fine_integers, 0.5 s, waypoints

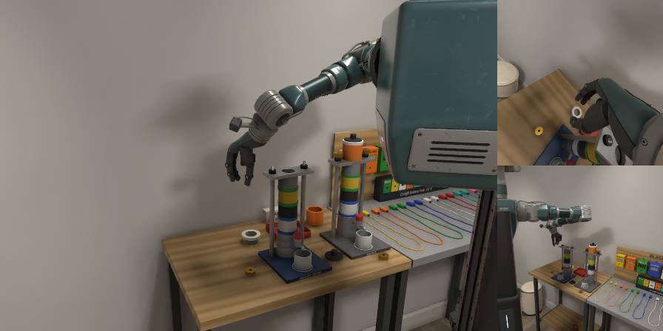R 413 -354 268, 0 1 -100, 81 -59 0, 35, tips 15 22 125, 24 72 126, 6 72 125, -10 40 66, -21 39 60. Base. Camera 169 578 595, 22 -93 -29, -97 -23 -1
41251,-35418,26802,-27947,-14197,-85,3497,1519,2215,12470,2368,7229,12561,610,7194,12538,-974,4019,6606,-2144,3868,5988,0,0,0

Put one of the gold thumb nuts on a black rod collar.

38208,-31590,10286,-30566,-6949,-56,3539,1535,2213,12475,2364,7242,12515,609,7267,12531,-976,4017,6614,-2123,3871,5997,-6,-2,-1
